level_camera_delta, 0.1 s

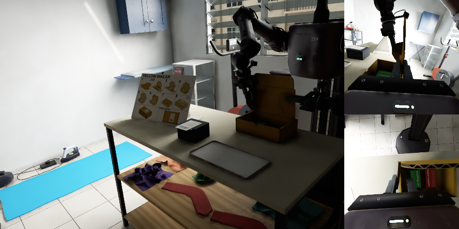R 366 374 1286, 29 93 24, 66 -1 -75, 25. L 514 360 1167, -65 0 76, 76 -12 64, 7. Base. Camera 1337, -3 32 95, 100 9 0

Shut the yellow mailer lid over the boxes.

R496493499501503501499 L500501501500501500495 B500500500
